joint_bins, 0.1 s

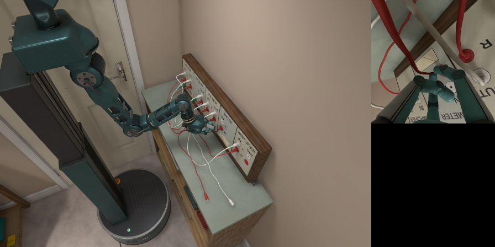R joints 14 9 113 -17 -106 -25, 531 -147 981, 77 -20 -60, 64 28 72, 16, tips 0 30 105, 8 5 152, -8 5 152. Torso joints 760. Base. Camera 151 -727 1864, 23 59 -77, 92 -39 -2

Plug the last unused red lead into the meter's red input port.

128 128 128 128 128 128 26 128 128 128 133 131 130 123 130 129 128 128 128 128
